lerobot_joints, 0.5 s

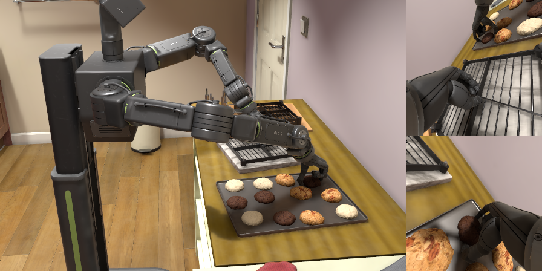R joints 93 32 -115 74 86 -32 22, 657 -150 871, 0 0 -100, 89 45 0, 43, tips 13 1 99, 13 77 100, 5 37 63, -9 34 56, -18 33 50. L joints 105 36 -122 111 54 -41 69, 529 73 901, 1 -2 -100, -89 45 -2, 10, tips 12 -29 104, 20 -50 105, 5 -51 105, -9 -36 47, -18 -34 45. Torso joints 691. Camera 319 -1362 1551, 0 92 -39, 100 -1 -1
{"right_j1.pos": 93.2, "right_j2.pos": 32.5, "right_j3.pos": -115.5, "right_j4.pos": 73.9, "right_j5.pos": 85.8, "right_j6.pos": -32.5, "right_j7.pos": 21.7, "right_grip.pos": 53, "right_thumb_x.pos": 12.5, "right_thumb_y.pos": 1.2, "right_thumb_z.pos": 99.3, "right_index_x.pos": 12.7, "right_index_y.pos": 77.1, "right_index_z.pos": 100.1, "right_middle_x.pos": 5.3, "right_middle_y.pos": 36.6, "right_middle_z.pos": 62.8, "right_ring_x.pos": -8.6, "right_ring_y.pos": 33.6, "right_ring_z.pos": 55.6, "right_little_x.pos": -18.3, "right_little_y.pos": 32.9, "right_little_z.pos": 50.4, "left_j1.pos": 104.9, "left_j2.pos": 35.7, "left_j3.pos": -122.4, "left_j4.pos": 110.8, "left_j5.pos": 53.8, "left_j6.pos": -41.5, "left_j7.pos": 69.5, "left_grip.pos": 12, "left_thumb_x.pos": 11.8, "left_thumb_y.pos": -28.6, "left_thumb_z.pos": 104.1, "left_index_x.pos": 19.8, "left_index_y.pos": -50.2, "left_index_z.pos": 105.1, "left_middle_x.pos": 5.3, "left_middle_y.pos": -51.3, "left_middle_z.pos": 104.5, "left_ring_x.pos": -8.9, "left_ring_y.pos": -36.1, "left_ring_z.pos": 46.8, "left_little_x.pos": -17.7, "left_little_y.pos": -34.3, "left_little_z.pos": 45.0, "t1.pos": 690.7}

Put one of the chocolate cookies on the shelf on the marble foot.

{"right_j1.pos": 93.3, "right_j2.pos": 32.5, "right_j3.pos": -115.3, "right_j4.pos": 73.9, "right_j5.pos": 85.9, "right_j6.pos": -32.6, "right_j7.pos": 21.5, "right_grip.pos": 53, "right_thumb_x.pos": 12.9, "right_thumb_y.pos": 1.7, "right_thumb_z.pos": 99.1, "right_index_x.pos": 12.7, "right_index_y.pos": 77.0, "right_index_z.pos": 100.1, "right_middle_x.pos": 5.3, "right_middle_y.pos": 36.8, "right_middle_z.pos": 63.1, "right_ring_x.pos": -8.6, "right_ring_y.pos": 33.6, "right_ring_z.pos": 54.8, "right_little_x.pos": -18.1, "right_little_y.pos": 32.9, "right_little_z.pos": 50.5, "left_j1.pos": 104.3, "left_j2.pos": 35.7, "left_j3.pos": -122.3, "left_j4.pos": 110.5, "left_j5.pos": 53.2, "left_j6.pos": -41.4, "left_j7.pos": 69.7, "left_grip.pos": 0, "left_thumb_x.pos": 12.8, "left_thumb_y.pos": -41.9, "left_thumb_z.pos": 99.4, "left_index_x.pos": 19.1, "left_index_y.pos": -44.3, "left_index_z.pos": 104.0, "left_middle_x.pos": 4.7, "left_middle_y.pos": -45.3, "left_middle_z.pos": 101.8, "left_ring_x.pos": -9.1, "left_ring_y.pos": -36.3, "left_ring_z.pos": 46.3, "left_little_x.pos": -17.1, "left_little_y.pos": -34.2, "left_little_z.pos": 45.1, "t1.pos": 690.6}
